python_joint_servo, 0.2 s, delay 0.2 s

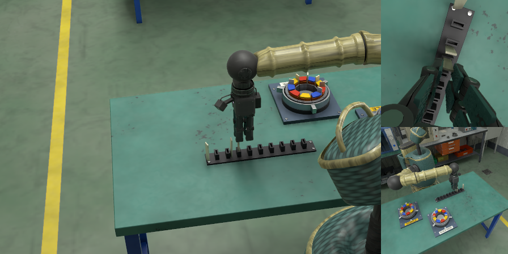R joints 126 40 70 108 118 87 -2, 665 -121 88, -1 0 -100, 90 -44 -1, 16. Torso joints 403. Base. Camera -492 737 1234, 68 -40 -61, -54 -84 -6
arm.servo_j([2.205, 0.703, 1.229, 1.889, 2.054, 1.518, -0.031])
arm.gripper.move(0.016)
torso.move(0.403)
base.move(0.000, 0.000, 0.000)

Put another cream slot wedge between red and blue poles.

arm.servo_j([2.275, 0.732, 1.217, 1.816, 2.103, 1.591, 0.045])
arm.gripper.move(0.000)
